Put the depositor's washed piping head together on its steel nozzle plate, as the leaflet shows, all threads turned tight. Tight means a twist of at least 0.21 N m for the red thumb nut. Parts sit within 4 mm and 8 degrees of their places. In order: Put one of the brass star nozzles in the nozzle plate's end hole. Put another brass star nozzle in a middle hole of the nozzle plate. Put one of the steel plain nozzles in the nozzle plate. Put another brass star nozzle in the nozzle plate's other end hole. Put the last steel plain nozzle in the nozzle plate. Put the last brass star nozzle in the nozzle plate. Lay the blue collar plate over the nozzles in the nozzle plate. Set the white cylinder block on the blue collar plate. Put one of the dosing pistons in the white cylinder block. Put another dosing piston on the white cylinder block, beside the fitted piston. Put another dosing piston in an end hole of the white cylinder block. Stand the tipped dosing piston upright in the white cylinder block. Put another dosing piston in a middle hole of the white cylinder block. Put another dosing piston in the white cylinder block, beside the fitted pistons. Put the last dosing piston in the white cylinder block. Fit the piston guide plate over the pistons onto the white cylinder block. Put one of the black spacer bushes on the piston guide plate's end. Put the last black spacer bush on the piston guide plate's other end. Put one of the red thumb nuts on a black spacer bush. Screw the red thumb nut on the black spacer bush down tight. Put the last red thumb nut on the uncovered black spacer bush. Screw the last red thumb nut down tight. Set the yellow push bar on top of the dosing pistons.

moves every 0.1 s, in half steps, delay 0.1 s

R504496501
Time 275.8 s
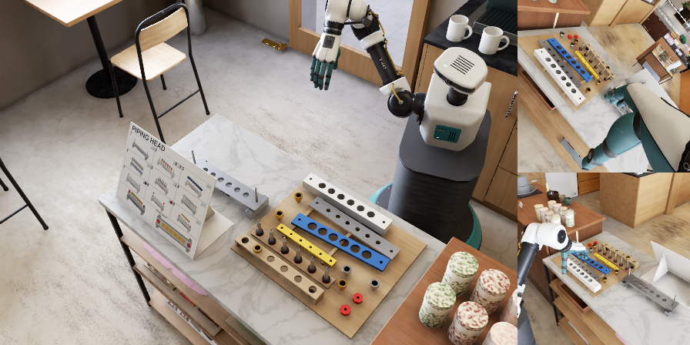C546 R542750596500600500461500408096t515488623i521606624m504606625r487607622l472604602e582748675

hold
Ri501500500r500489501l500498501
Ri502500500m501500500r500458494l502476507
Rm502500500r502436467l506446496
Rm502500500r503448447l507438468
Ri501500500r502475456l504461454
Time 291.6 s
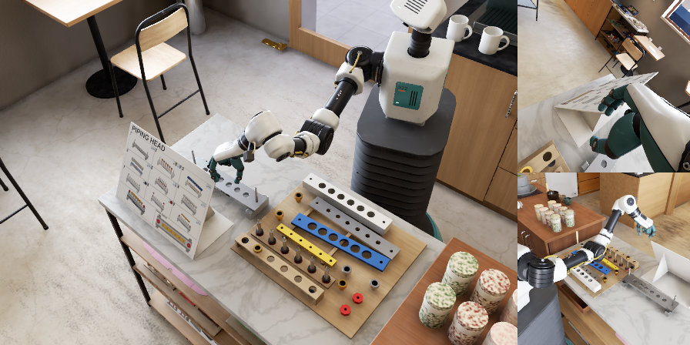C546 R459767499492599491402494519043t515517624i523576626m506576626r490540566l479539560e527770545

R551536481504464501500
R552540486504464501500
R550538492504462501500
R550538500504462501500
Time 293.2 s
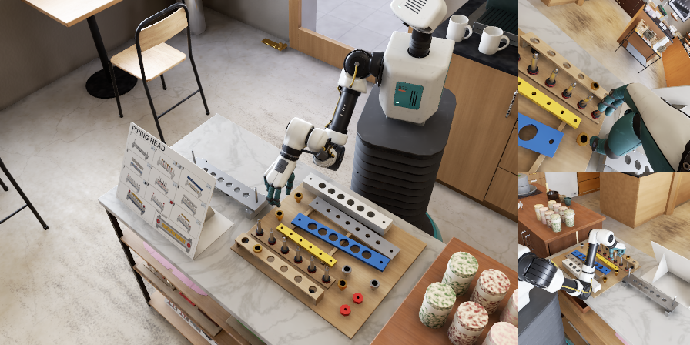C546 R499803511498600497439497421043t515517624i523576626m506576626r490540566l479539560e542816570

R546542568503462499500
R545542573502464497500
R543542573502466497500
R534544561502472497500
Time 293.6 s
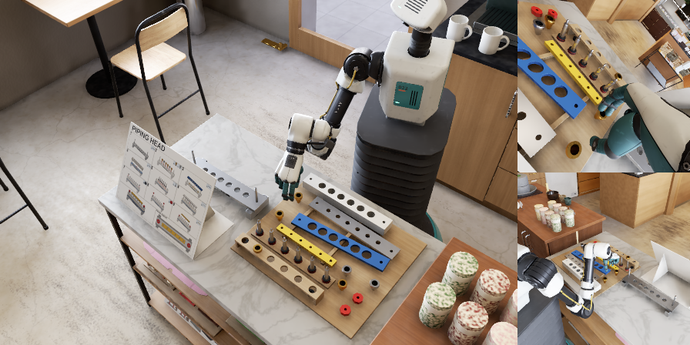C546 R508813526499600499463498407043t515517624i523576626m506576626r490540566l479539560e537824593

R526540541502480497500
R516526520
hold
hold
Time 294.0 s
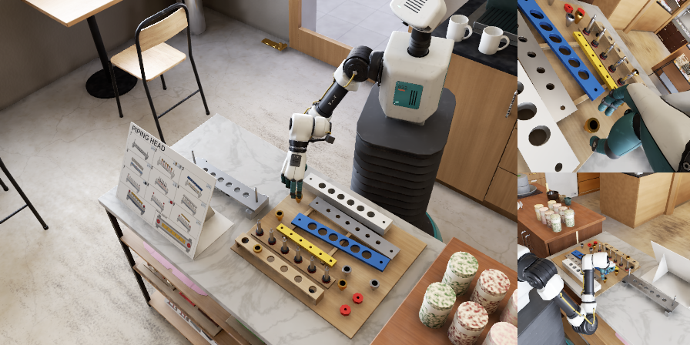C546 R512820534500600500474500403043t515517624i523576626m506576626r490540566l479539560e529823617

R501496498500500500500
hold
hold
hold
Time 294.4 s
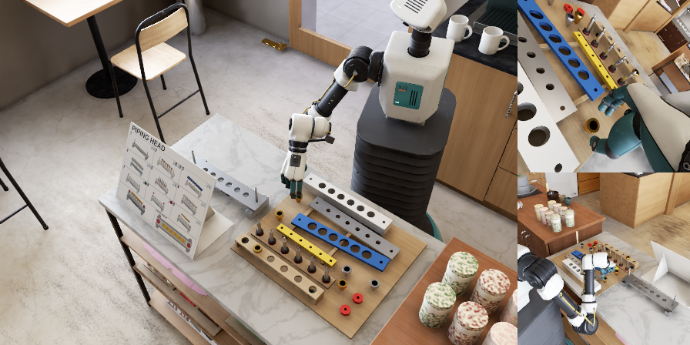C546 R512820534500600500474500403043t515517624i523576626m506576626r490540566l479539560e528823617

hold
hold
R502498497
hold
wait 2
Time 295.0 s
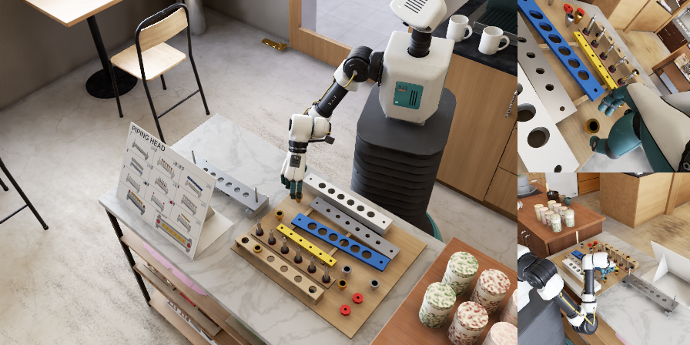C546 R512820534500600500474500403043t515517624i523576626m506576626r490540566l479539560e529823617

R503516499
R503534499t500505501i500495500m500494500
R503534499
R503524499t500505500i500495500m500494500
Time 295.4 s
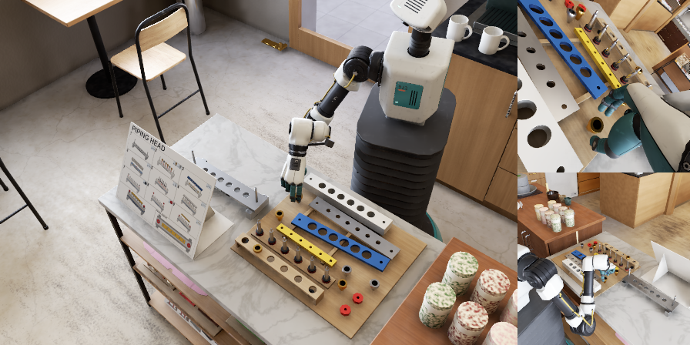C546 R512825534500600500474500403039t515519624i523574626m506573626r490540566l479539560e531824618

Rt500505500i500494500m500494500
R503502499t500505500i500495500m500494500
Rt500504500i500494500m500494500
Rt500505500i500494500m500494500
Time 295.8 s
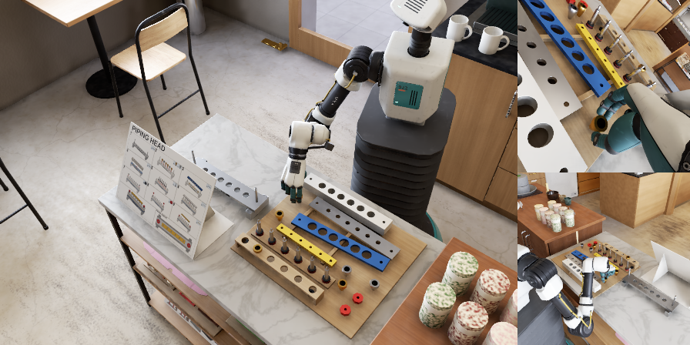C546 R512827533500600500474500403026t515525625i523567626m506566626r490540566l479539560e534826619

Rt500501500i500494500m500499500
Rt500503499i500499499m500498499
R503490499t501509498i500498499m500496498r500500499l500500499
R503480499t501515496i499496498m500493497r500500497l500500497
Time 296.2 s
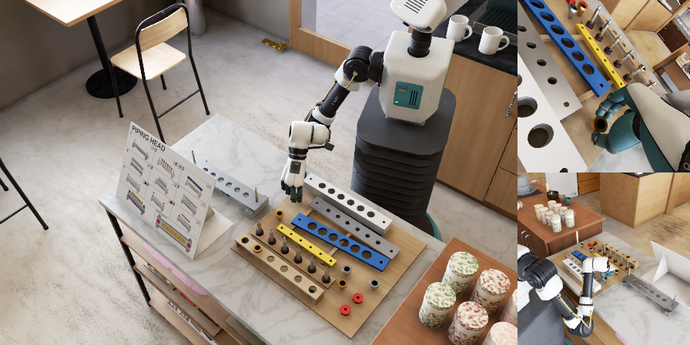C546 R512827533500600500474500403023t515525625i524564626m506564626r490540566l479539560e534826619

R503470499t501516496i499493498m500492497
R502462501r500500497l501500497
R502452501t501515496i499492498r500500497l501501498
R504452501l501501498
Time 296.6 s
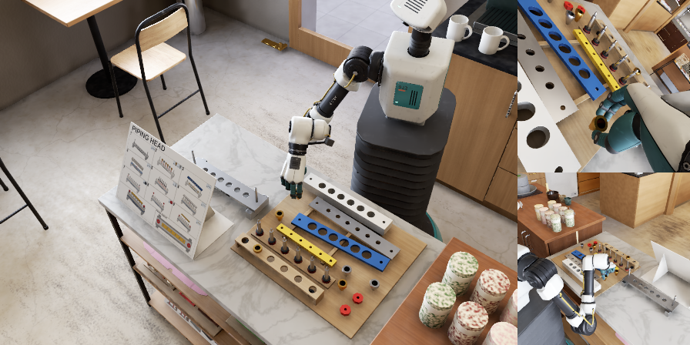C546 R512821533500600500474500403021t515527624i524564625m506563626r490540562l479539557e530824617

R503468499r500500497l500500498
R503486499l500500498
Rr500501497l500500498
hold
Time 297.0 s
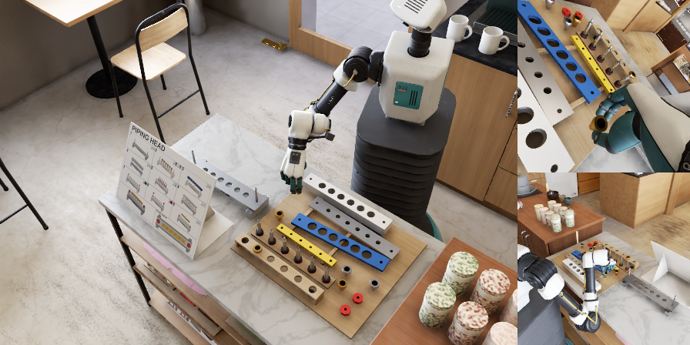C546 R512816533500600500474500403021t515527624i524564625m506563626r490540559l479540554e526821615

R499494497r500501498l500501498
R478480490502496501500
R451464480500492500500
R425450472500488500500r499501499l500501499
R412440473500486500500
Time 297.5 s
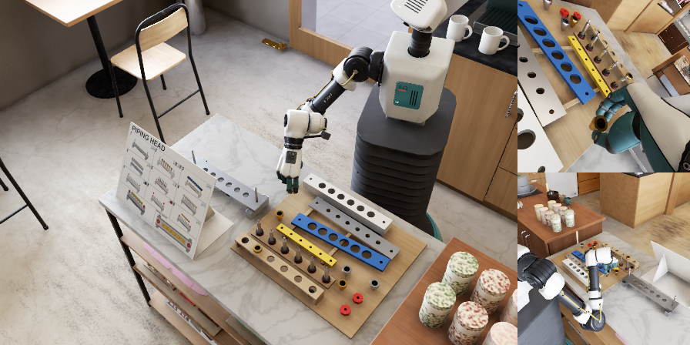C546 R507813531500600500477500403021t515527624i524564625m506563626r490541557l478541552e517815616

R409434478497486501500
R407434485497484501500r500502499
R403442491499482502500
R400454499499482502500
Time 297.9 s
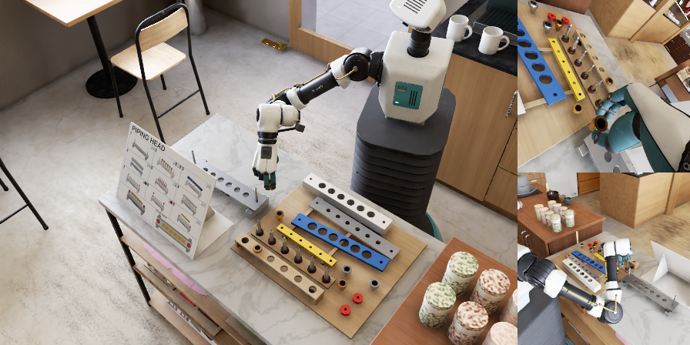C546 R487801527500600500487500401021t515527624i524564625m506563626r490542556l478542551e500796617

R394482512498480499500
R394508526498480499500
R400522539499480502500
R404526552499478502500
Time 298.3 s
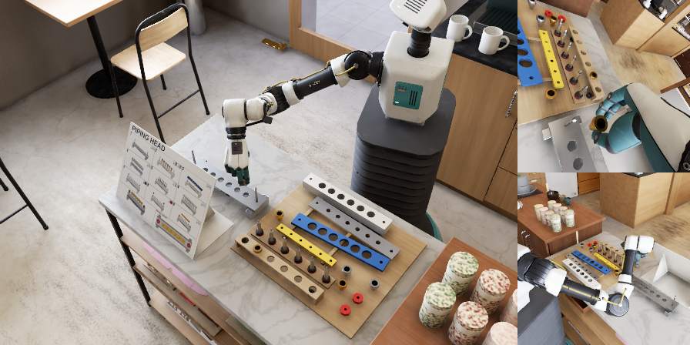C546 R465797529501600500502500400021t515527624i524564625m506563626r490543556l478542551e495786615

R412526562499478502500
R418526573499480502500
R426526583501480503500
R435526589501482503500
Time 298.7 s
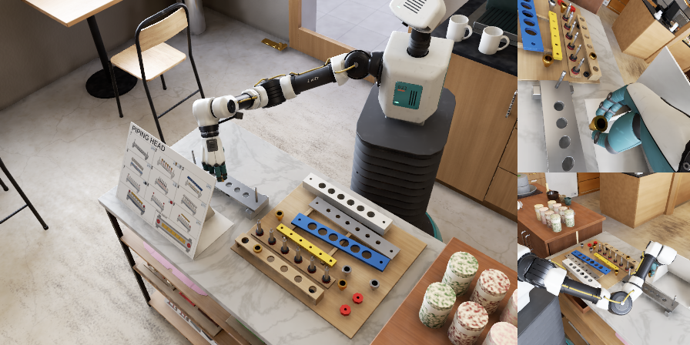C546 R445803541501600499517499401021t515527624i524564625m506563626r490543556l478542551e492780618

R444526592500482500500
R451526592500484500500
R464528577502488501500
R478530555502490501500
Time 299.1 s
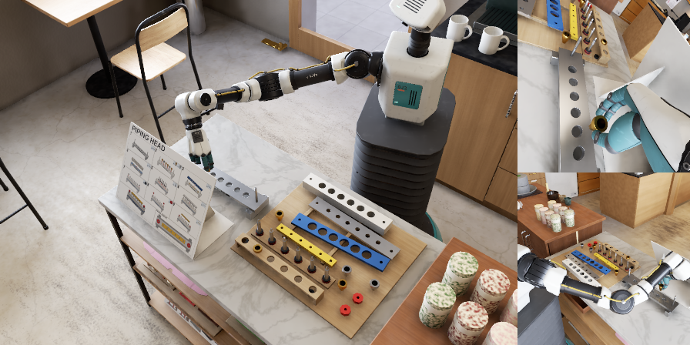C546 R432810560501600499529499404021t515527624i524564625m506563626r490543556l478542551e491775620

R494520527
R503506509
hold
hold
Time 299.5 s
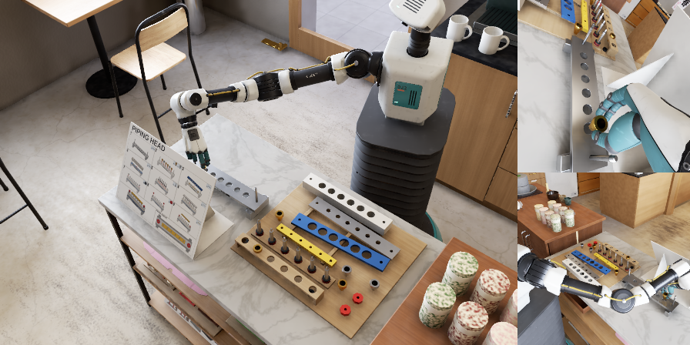C546 R428815567500600499534499406021t515527624i524564625m506563626r490543556l478542551e490774619

hold
hold
R505494503
R507494504
hold
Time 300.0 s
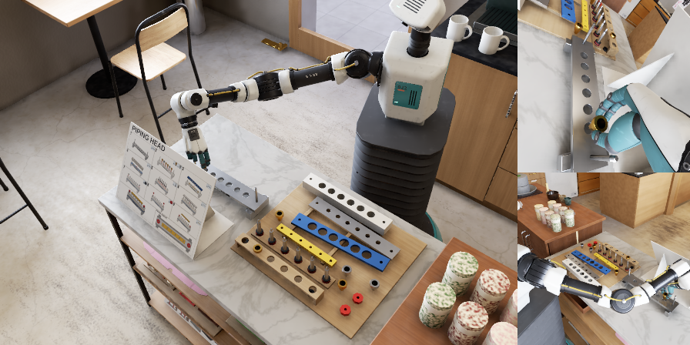C546 R428815567500600500533500406021t515527624i524564625m506563626r490543556l478542551e490774619

hold
hold
R503510499499500502500
R503524499
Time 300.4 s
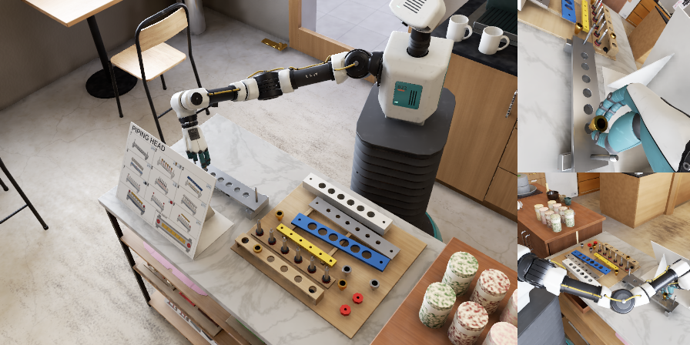C546 R429814568500600500533500406021t515527624i524564625m506563626r490543556l478542551e490774620

R503534499499500502500
R503534502t502511497i499494498m500494497
R505526503t501504499i500498499m500498499
R506512502t500499500i500501500m500501500
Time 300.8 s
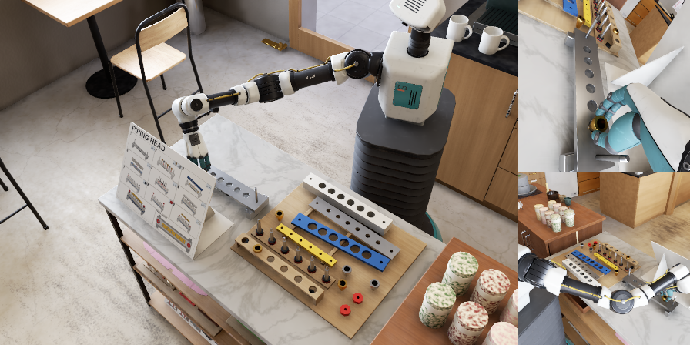C546 R428821567499600499534499406021t515527624i524564625m506563626r490543556l478542551e491776619

Rt500497500i500504500m500504500
Rt500495500i500505500m500505500
Rt500492500i500509500m500511500r500498504l501498502
Rt500491500m500508500l500499503
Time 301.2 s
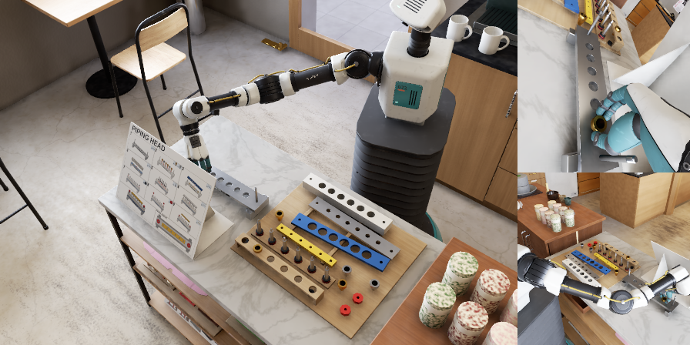C546 R428823567499600499534500406027t515525624i524567625m506567625r490543556l478542551e491777619

Rm500504500r500498507l501498506
R503492502t499494500i499503500m500501500r500500504l500499503
R504466501r500500502l501498503
R508436496500504500500t500502500i499500500r500500502l501499503
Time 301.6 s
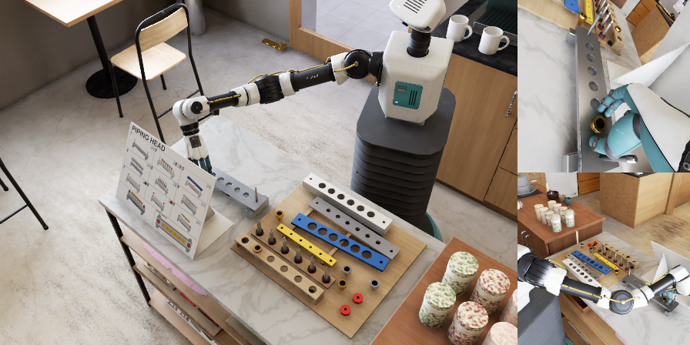C546 R428823567499600499534500406042t515516624i524574625m506574625r490541562l479540556e491777619

R520414477499510502500t500504500i500499500
R531408456500518500500t500505500r500500502
R540412440498522499500r500500502l500501501
R542416432498524499500
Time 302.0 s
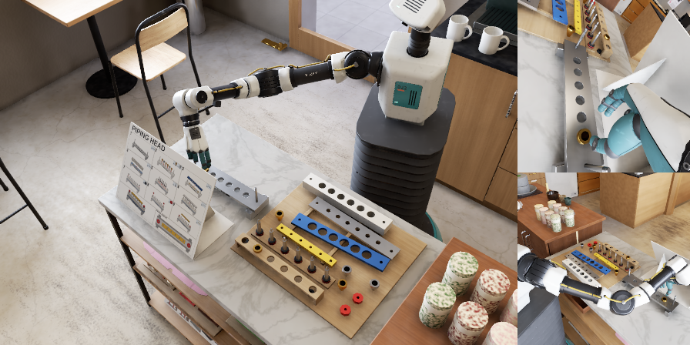C546 R431808563499600499527500404041t515518624i523574625m506574625r490541564l479539559e490773624

R543418430500526500500r500499501
R542420429500526500500
R541420431498526499500
R542418429498528499500
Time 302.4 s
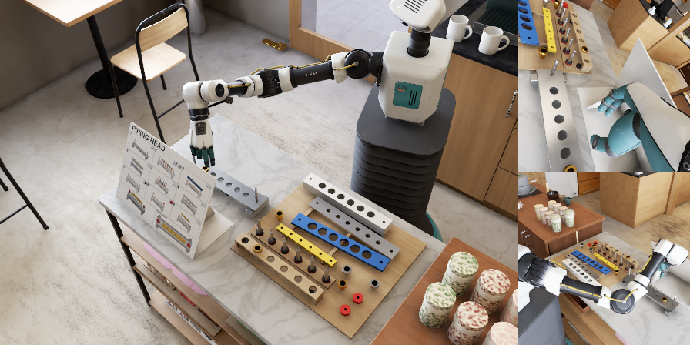C546 R439792548499600500509500400039t515520624i523574625m506574625r490540566l479539559e490773620

R542420429500528500500
R543422428500526500500
R544424426500526500500
R545432424500528500500
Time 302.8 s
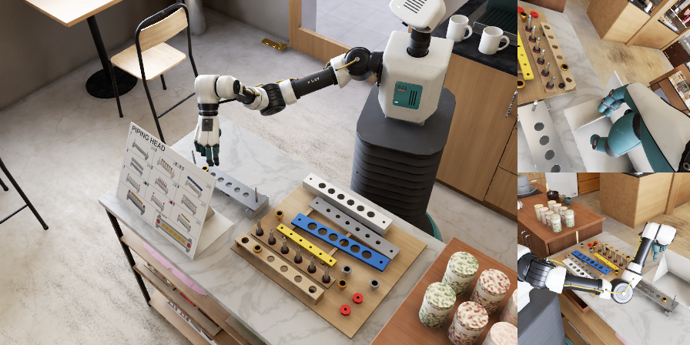C546 R447776533500600499490499401039t515520624i523574625m506574625r490540566l479539559e492777600

R550450416500530500500
R554476411500534500500
R550518416502532501500
R545554424502528501500
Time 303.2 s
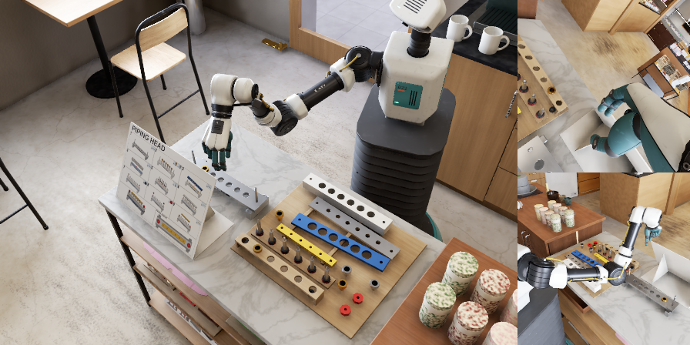C546 R457766515500600498468499405039t515520624i523574625m506574625r490540566l479539559e501776574

R537576433502524501500
R534584441500522500500
R535588444500522500500
R536588442500522500500
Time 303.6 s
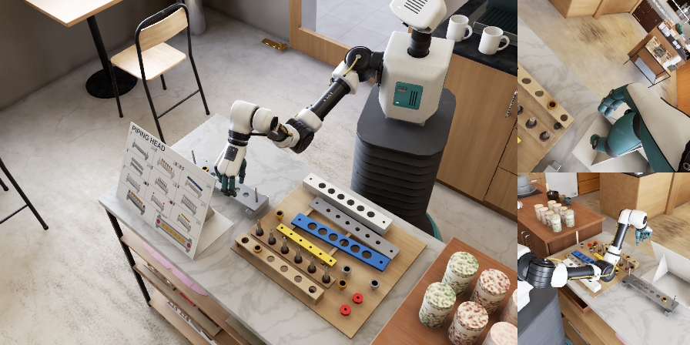C546 R465780500500600499451500413039t515520624i523574625m506574625r490540566l479539559e514786564

R537588440500520500500
R533584443499520502500
R533588443501520503500
R532584447502520501500
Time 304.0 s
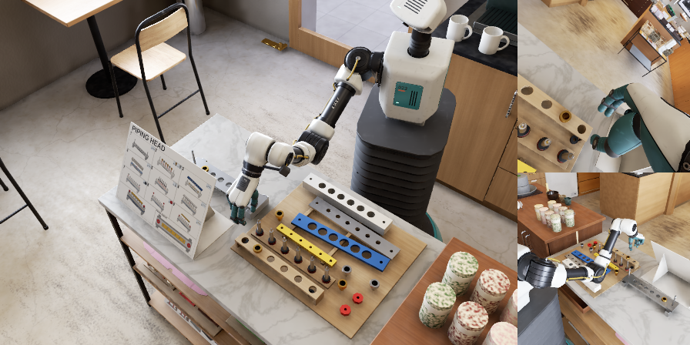C546 R471799488501600499438500422039t515520624i523574625m506574625r490540566l479539559e527795558

R527574458500516500500
R516556475499510502500
R509532489
hold
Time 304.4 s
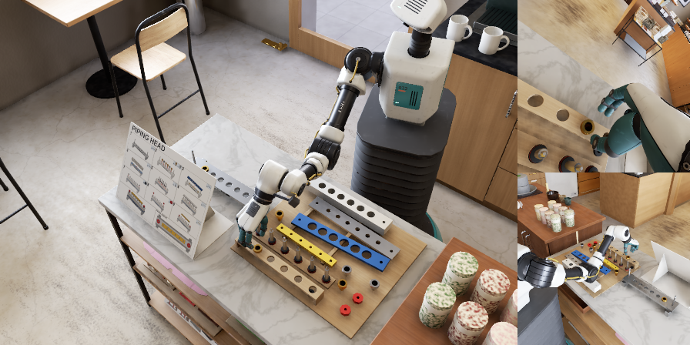C546 R476815479500600500429500429039t515520624i523574625m506574625r490540566l479539559e536799555

hold
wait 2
R502496501
R500496500
hold
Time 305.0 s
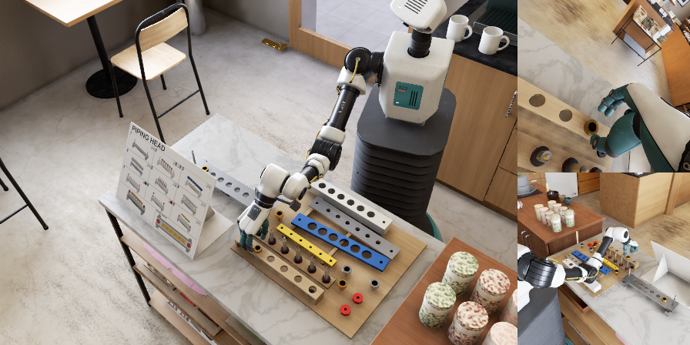C546 R477817478500600500429500429039t515520624i523574625m506574625r490540566l479539559e537800555

hold
hold
R503512502500502500500
R505530503
R505532503
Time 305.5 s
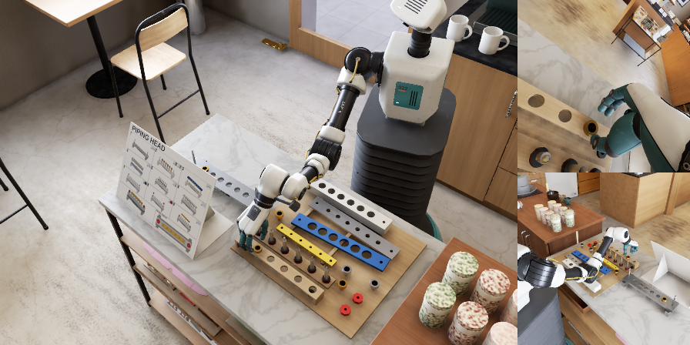C546 R476818478500600499429500430039t515520624i523574625m506574625r490540566l479539559e537800555

R503520502t500504500i500495500m500495500
R502510501
R503506502t500504500i500495500m500495500
Rt500504500i500495500m500495500
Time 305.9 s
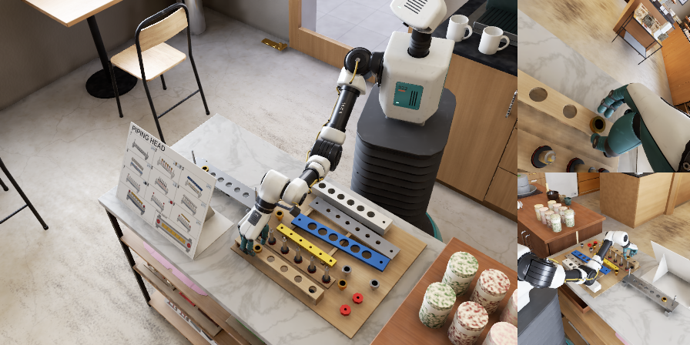C546 R477823478500600500429500430033t515522624i523571625m506571625r490540566l479539559e537802557

Rt500504500i500495500m500495500
Rt500504500i500495500m500499499
Rt500501500i500495500m500500499
Rt500503499i500498499m500496498
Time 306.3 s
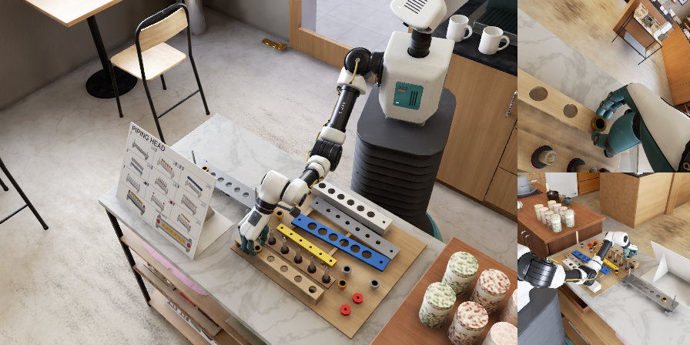C546 R477824478500600500429500430026t515526624i524566626m507569626r490540566l479539559e537802557

Rt501508498i499496498m500493498r500501498l500500498
R502490501t501514497i499493498m499491498r500500497
R502480501i499492498l501500497
R502468501t501513497r500500497
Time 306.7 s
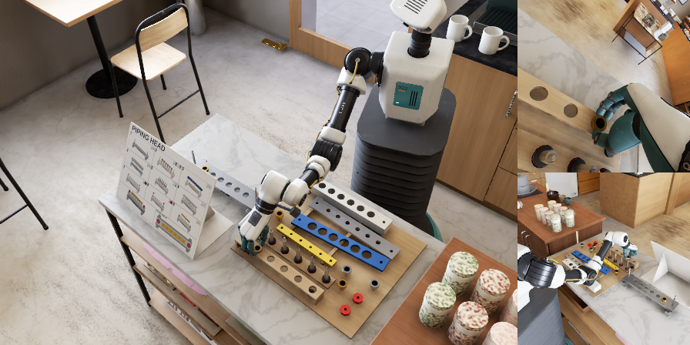C546 R477824478500600500429500430022t515527624i524565625m506565624r490541564l479539558e537802557

R503460502i499492498m500494498r500500497l501501498
R502452501l500500498
R502450501r500500497l500500498
R502466501
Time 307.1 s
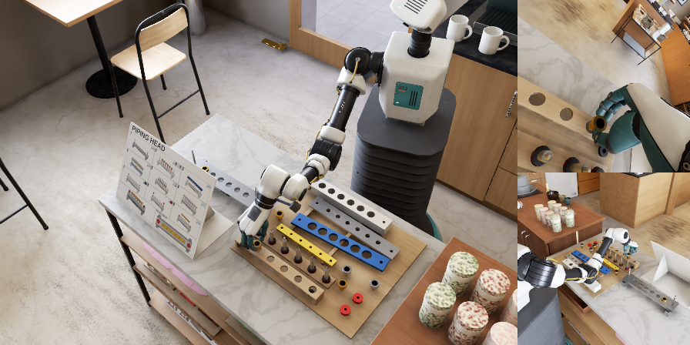C546 R477817478500600500429500430022t515527624i524565625m506564625r490540561l479540555e537800555

Rr500501497l500501498
hold
hold
R506482528500504500500r500501498l500501498
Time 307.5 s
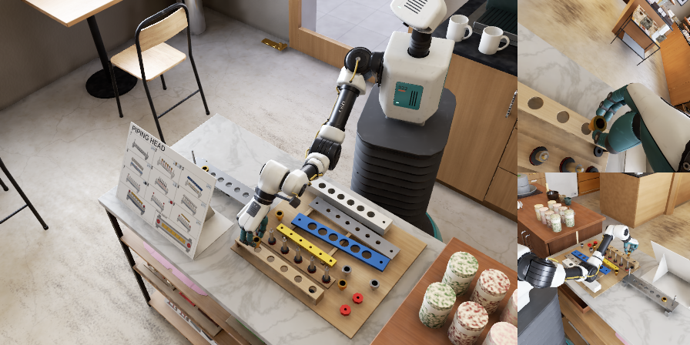C546 R476813478500600500429500430022t515527624i524565625m506564625r490541558l479541553e536798554

R509466556500510500500
R508454582500516500500
R504450596500520500500r499501499
R498458604500522500500
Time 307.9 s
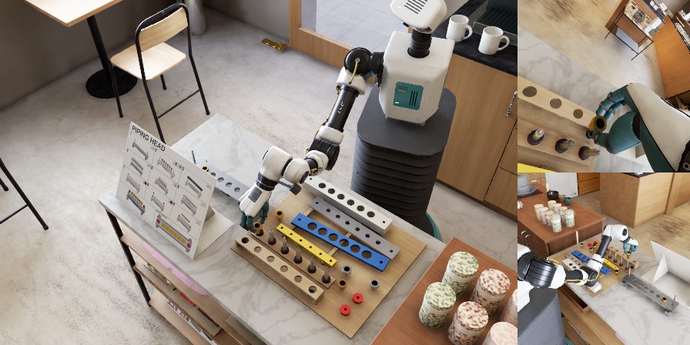C546 R477806491500600499423499436021t515527624i524565625m506564625r490542556l478542551e535802559

R492472607502522501500
R483484606503522499500
R473490607501524498500
R464496606501524498500
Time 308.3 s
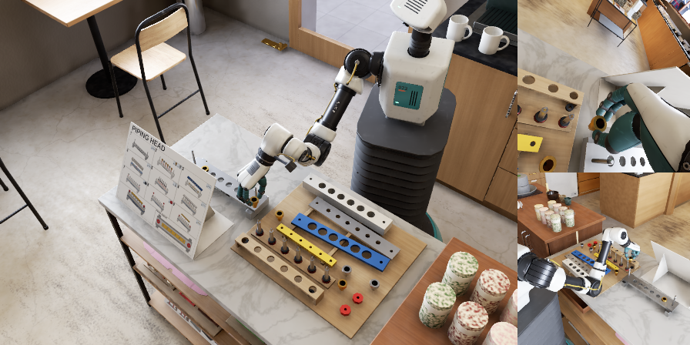C546 R475802512499600499414499449021t515527624i524565625m506564625r490542556l478542551e529809570

R458504604502524501500
R452514595502522501500
R446524589500522500500
R440530585500522500500
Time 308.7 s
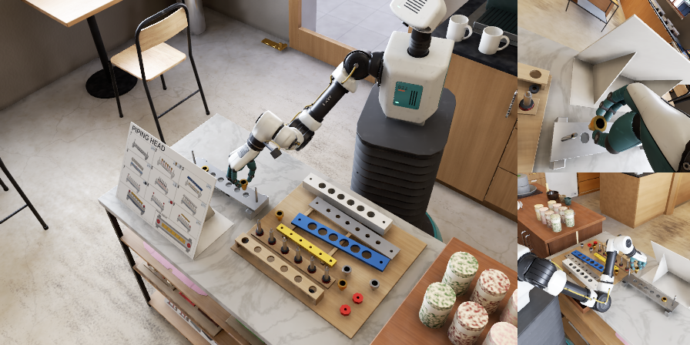C546 R465804533499600500407499464021t515527624i524565625m506564625r490542556l478542551e516810593

R439530575500520500500
R450532558500516500500
R466532537500510500500
R485522516500506500500
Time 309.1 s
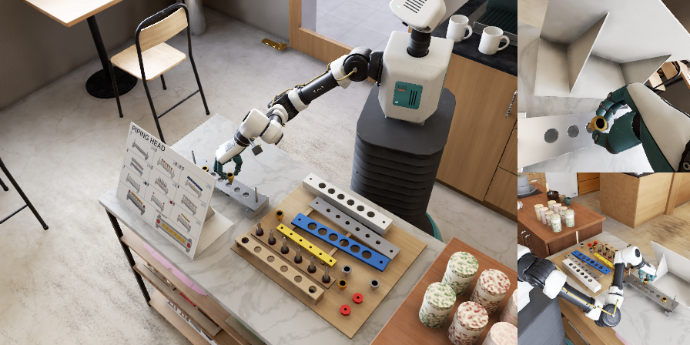C546 R453812547499600500403499477021t514527624i524565625m506564625r490542556l478542551e504801620

R497506505t503513497r500501500
hold
hold
R502508501501498503500
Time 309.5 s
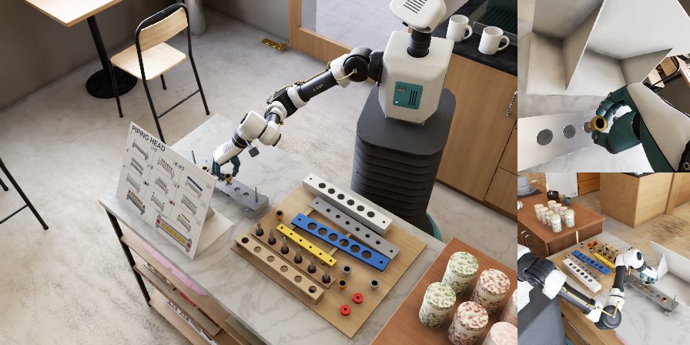C546 R451814549499600500402499479022t515527624i524565625m506564625r490543556l478542551e503799624

R500522500
R502532501
R503532499499500502500t501510497i499494498m500496498
R503524499t500503499i500498499m500499499
